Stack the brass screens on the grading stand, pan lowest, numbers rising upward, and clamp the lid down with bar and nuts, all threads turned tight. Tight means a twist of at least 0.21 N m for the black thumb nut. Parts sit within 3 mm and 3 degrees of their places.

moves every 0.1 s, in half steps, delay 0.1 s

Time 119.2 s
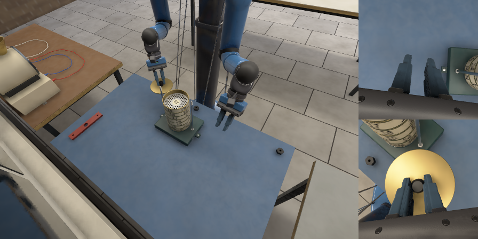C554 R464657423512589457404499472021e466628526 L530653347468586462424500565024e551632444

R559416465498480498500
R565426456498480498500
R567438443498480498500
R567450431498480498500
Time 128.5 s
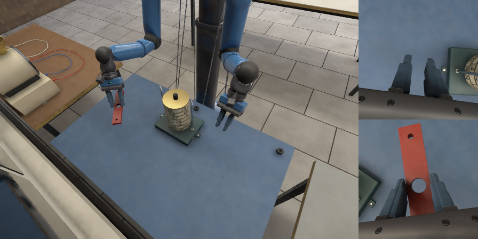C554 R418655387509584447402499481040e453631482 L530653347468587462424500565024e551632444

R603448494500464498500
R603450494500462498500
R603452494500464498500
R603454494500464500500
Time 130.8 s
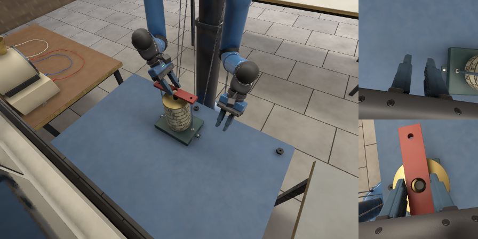C554 R485635384544584468441500419040e462628470 L530653347468586462424500565024e551632444

R500506502
R500506500
R500506500
R500506500
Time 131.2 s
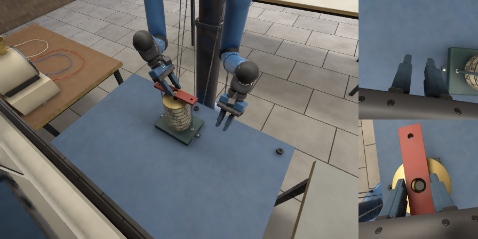C554 R485636384544584468441500419040e462629471 L530653347468586462424500565024e551632444

R500508502
hold
hold
R498498500
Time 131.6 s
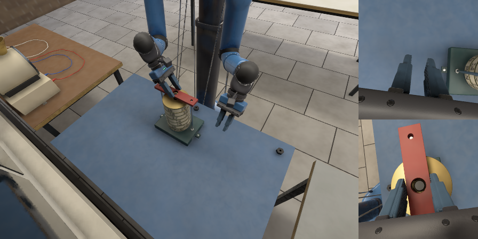C554 R485638384544584468441500419040e462629472 L530653347468586462424500565024e551632444

hold
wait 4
R500500502
hold
hold
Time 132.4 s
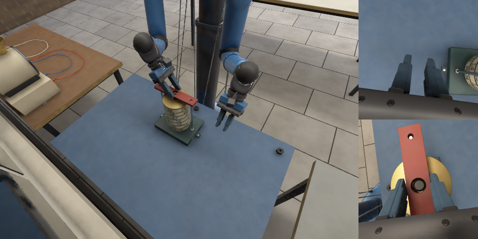C554 R485638384544584468441500419040e462629472 L530653347468586462424500565024e551632444

hold
R500506500
R500514500
R498518500
R498516500
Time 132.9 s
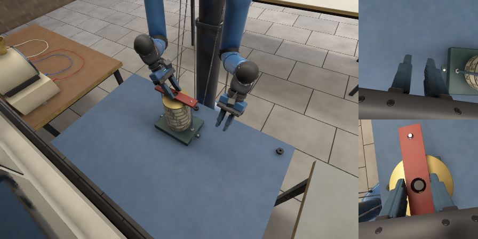C554 R485641384544584468441500419040e462629473 L530653347468586462424500565024e551632444

R500512502
R500508502
hold
hold
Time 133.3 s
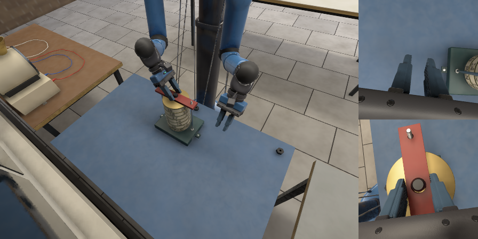C554 R485643384544584468441500419040e462630474 L530653347468586462424500565024e551632444

R500498500
hold
R500498500500500500510
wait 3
R500496502 L504502499500498500526
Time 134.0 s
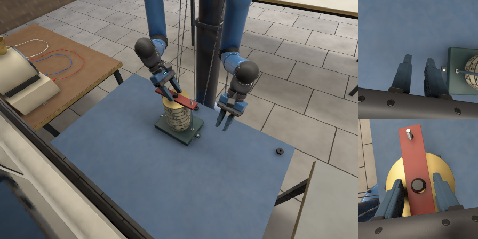C554 R485643384544584468441500419050e462629474 L530653347468586462424500565024e551632444

R498474502 L528512497504494497500
R494452503 L556524494509488492500
R481454509500504498500 L578536492512482490500
R467470520500508498500 L592542492516478489500
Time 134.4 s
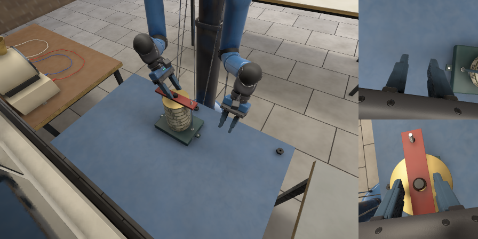C554 R484636385544584468441500419050e461629472 L538657346473589464420500560048e550632442

R445490534500510500500 L598544491516476489500
R426508544500514500500 L598544491516476489500
R418522551500516500500 L596542491517476491500
R416532555500514502500 L596542491519476491500
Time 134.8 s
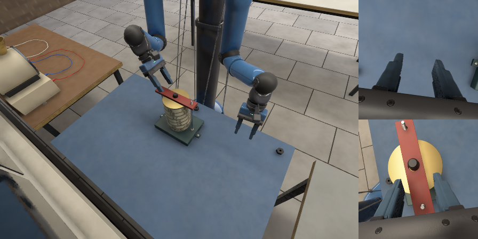C554 R470635393541583463433500425050e459631481 L560667344485595472411500545050e551633434

R422544552503514504500 L598544491519476491500
R429560549505514503500 L598544491519476493500
R443576543505512503500 L596544489519478493500
R454582537505512505500 L596542489519478493500
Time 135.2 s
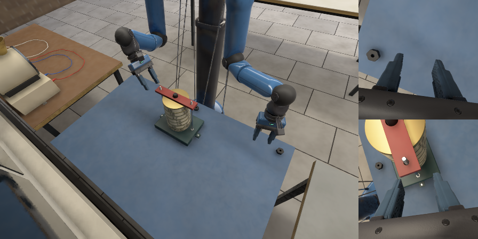C554 R454646404536585461426501433050e461633494 L581677342494598484404499529050e556632423

R466572528505512505500 L596542491517476495500
R477554520503508504500 L590540492518478497500
R490530510500504502500 L574532491513482496500
L554522493509488496500
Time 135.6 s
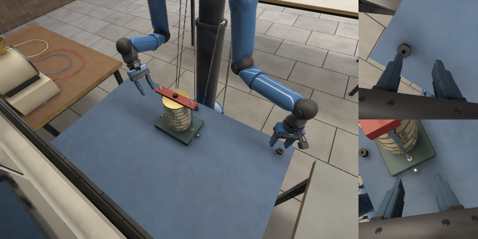C554 R448659409532586461422500438050e464633500 L598685340498600495401499514050e562629413

L528510497506494499500
hold
hold
L498500500500500498500
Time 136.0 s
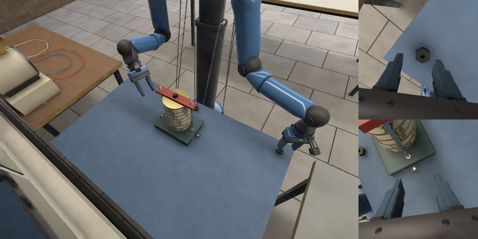C554 R447661410531586460421500438050e464633501 L606688339499600500400499508050e566627408

L500500500
L498502500500498500500
L494516501500490500500
L489532504500482500500
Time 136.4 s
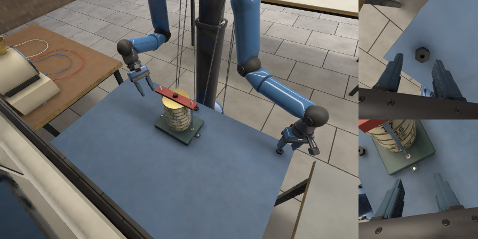C554 R447661410531586460421500438050e464633501 L605689339500600500400500507050e566627409

L489542504500482500500
L492544501500488498500
L498538500500494498500
L500528500
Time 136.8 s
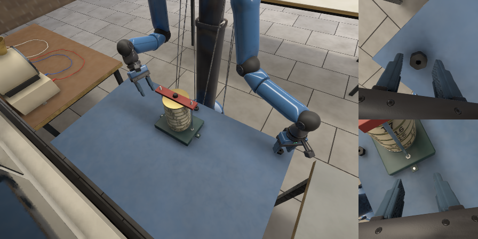C554 R447661410531586460421500438050e464633501 L603697340500600500400500496050e565627409

L500514500
L500502500498500500500
hold
L500498502500500500460
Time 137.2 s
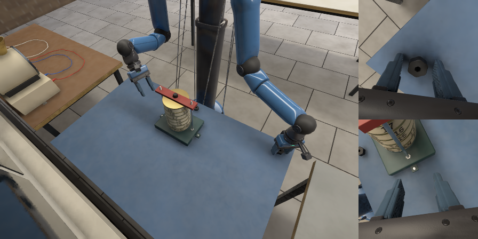C554 R447661410531586460421500438050e464633501 L603701340500600500400500495050e565627409

L500500502500500500460
L500500500500500500460
hold
L500500500500500500463
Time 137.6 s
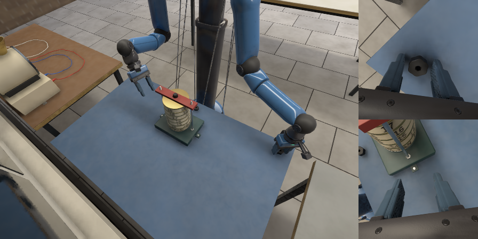C554 R447661410531586460421500438050e464633501 L603701340500600500400500495038e565627409

hold
L500496500
L500480500
L496464501
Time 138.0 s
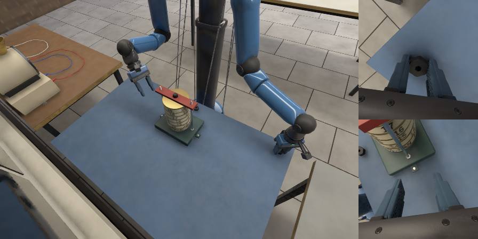C554 R447661410531586460421500438050e464633501 L603701340500600500400500495031e565627409

L482462503
L464464504500504500500
L445466508500506500500
L428468509500506500500
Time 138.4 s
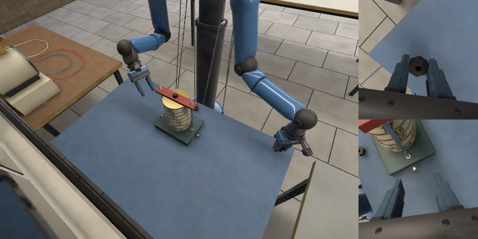C554 R447661410531586460421500438050e464633501 L598692340501600499400501497031e561629413

L421472510500508502500
L422474510502508502500
L437480509502506502500
L456488506500504500500
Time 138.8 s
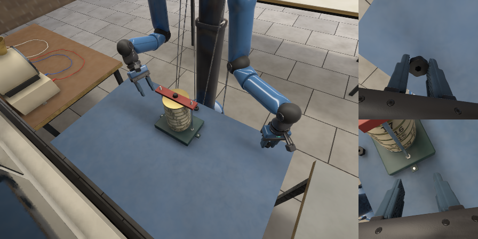C554 R447661410531586460421500438050e464633501 L583686342501600500400501502031e557631418

L478494502
hold
L500500500500500502500
hold
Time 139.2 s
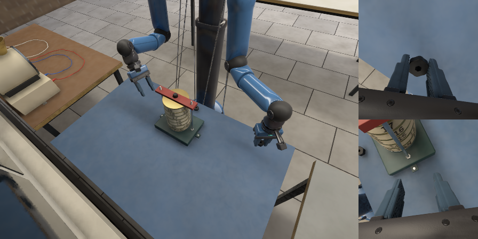C554 R447661410531586460421500438050e464633501 L577684343501600500400501503031e555631420

hold
B496502500
B490505500
B483509500
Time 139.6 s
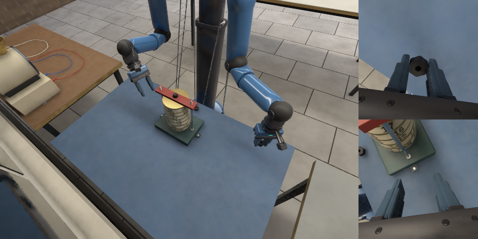C554 R448661410531586460421500438050e465633501 L577685343500600500400500503031e556631420

B476513500
B470517500
B464520500
R502498502 B460522500
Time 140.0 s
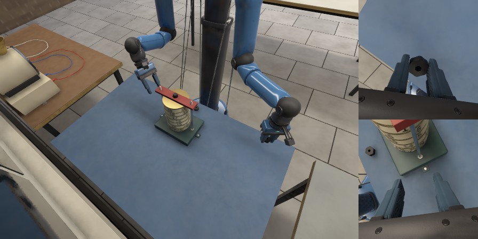C554 R460661416531586460421500438050e479633508 L590684349500600500400500503031e570631427

B457524500
B454525500
B452526500
B451527500
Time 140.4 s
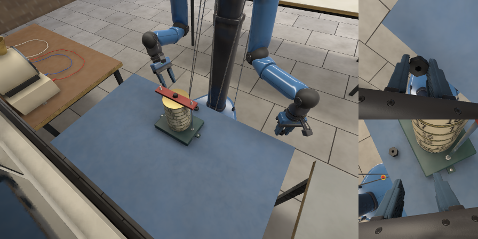C554 R477661424531586460421500438050e494633516 L607685358500600500400500503031e585631435

B452527500
B454526500
B457524500
B460522500
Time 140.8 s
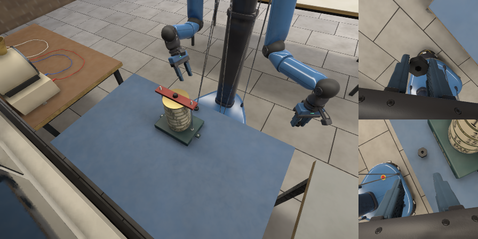C554 R500660435531586460421500438050e516633526 L629684368500600500400500503031e607631445

B465519500
B471516500
B476513500
B482510500
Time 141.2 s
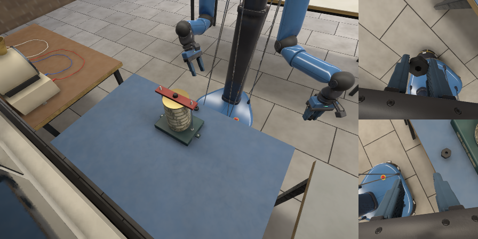C554 R517660443531586460421500438050e535633535 L647684377500600500400500503031e626631454

B490506500
hold
hold
R491510485505480503500
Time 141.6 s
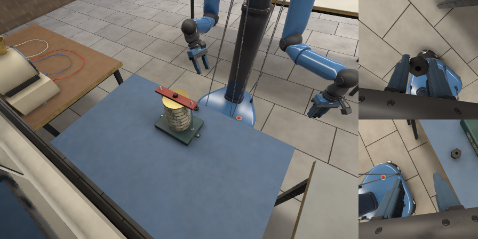C554 R521660445531586460421500438050e538633536 L651684379500600500400500503031e628631455

R487518474510460508500
R487526462511444514500
R486530456511434518500
R483532452512430520500
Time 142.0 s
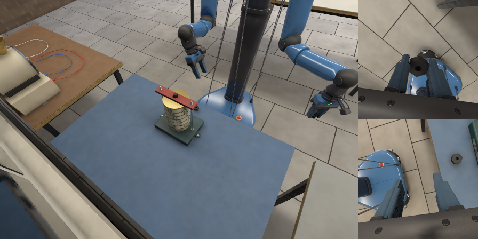C554 R518665439534591477446499416050e530631519 L650684378500600500400500503031e628631455

R481536453508430521500
R481538451504432522500
R481540451502430522500
R483542450498430523500
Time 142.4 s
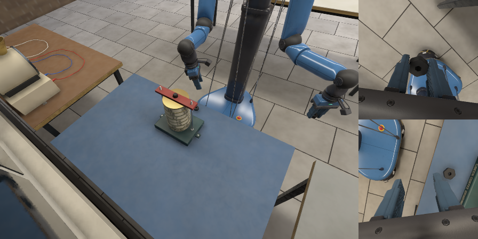C554 R515673429527596497489500401050e526628505 L650685378500600500400500503031e628631455

R483544450494432523500
R483544448492432522500
R483544450489434520500
R487536460489446516500
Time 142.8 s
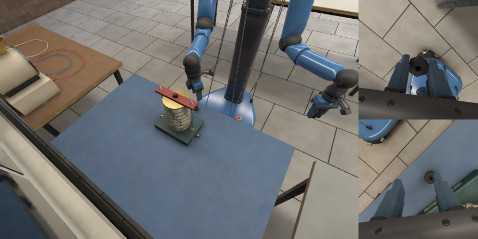C554 R510684416508600505547500412050e525621490 L650685378500600500400500503031e628631455

R491524471490462512500
R495512485493480505500
hold
hold
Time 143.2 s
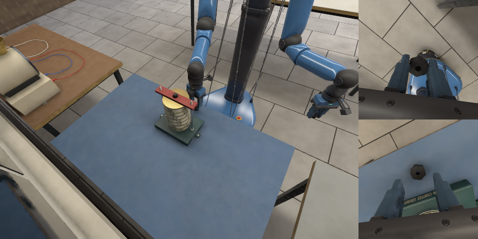C554 R509688411500600501567500426050e526620488 L650685378500600500400500503031e628631455

hold
R500500500500500500500
R500508500500492500500
R500522502500478502500
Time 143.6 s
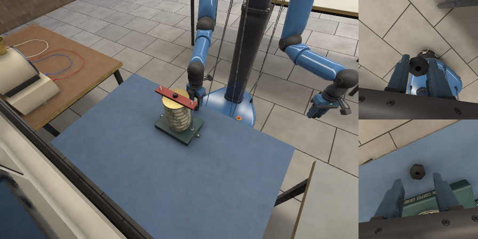C554 R509689411501600500568500427050e526620488 L650685378500600500400500503031e628631455

R501536504500474502500
R500546502500480500500
R500542500500488500500
R500532500500494500500
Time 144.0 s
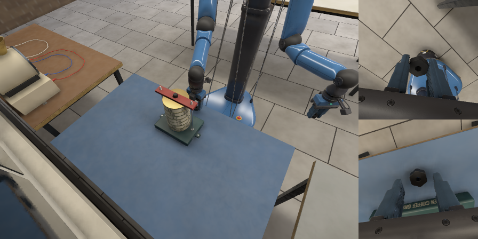C554 R509696412500600500578500438050e526620487 L650684378500600500400500503031e628631455

R502520502498498500460
R500508502498500500460
R500500500500500500460
hold
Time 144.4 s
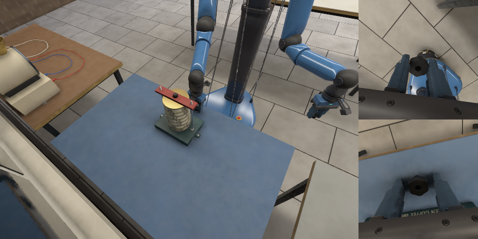C554 R509701412500600500580500440049e525619486 L650685378500600500400500503031e628631455

R500498500500500500460
R500500502500500500470
hold
hold
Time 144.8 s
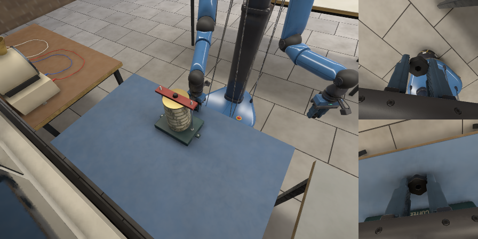C554 R509701412500600500580500440030e526619486 L650685378500600500400500503031e628631455

R500488502500496500500
R498468502500490500500
R495462507500476500500
R492472512500458500500
R489478516500440500500
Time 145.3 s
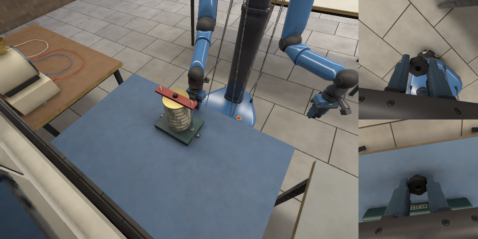C554 R508695412500600500585500448030e526621489 L650685378500600500400500503031e628631455

R484478523502424500500
R482478526502414500500
R484476523500410500500
R484476523500410500500
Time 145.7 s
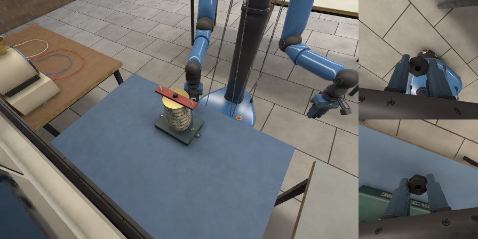C554 R505691417500600500600500500030e525623494 L650685378500600500400500503031e628631455

R484478523500412502500
R486480523500420502500
R487484517500438500500
R492490512502460500500
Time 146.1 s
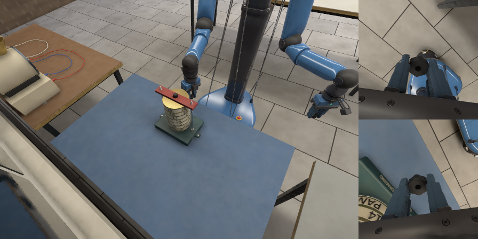C554 R502686422499600500579501561030e525625498 L650685378500600500400500503031e628631455

hold
R500498500500496500500
hold
hold
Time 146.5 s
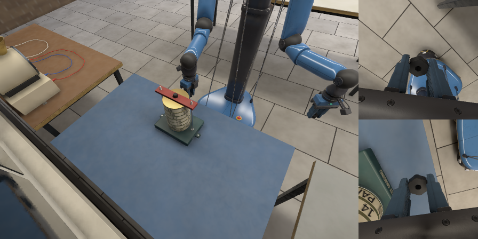C554 R501684423500600500567500574030e525625499 L650685378500600500400500503031e628631455

R489478494500486502500 L473492499500506500500
R477454484500468502500 L444482494500514500500
R463432476502452502500 L417476490498520500500
R454422472503442504500 L403472489498524500500
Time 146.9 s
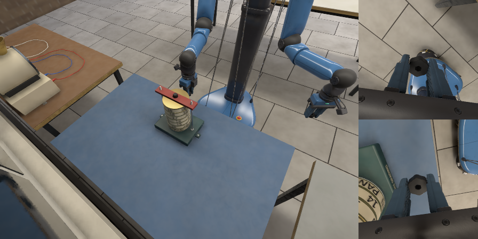C554 R497678421499600500554500584030e523623495 L642682377501600499401501511031e626631456

R452416470503436504500 L397472490498526502500
R452414470503434506500 L397472490498526502500
R450416468501430506500 L396470488498526502500
R447418467499428506500 L394470488500528502500
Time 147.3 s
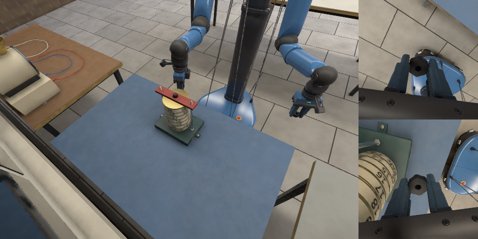C554 R486659414495600500507500600030e517617485 L619676375500600498405501530031e623631454

R447420463499426506500 L394472488498528502500
R450420458501424504500 L394472488498526502500
R456426459502428498500 L394472488498526502500
R461434464505436491500 L394474488498526502500
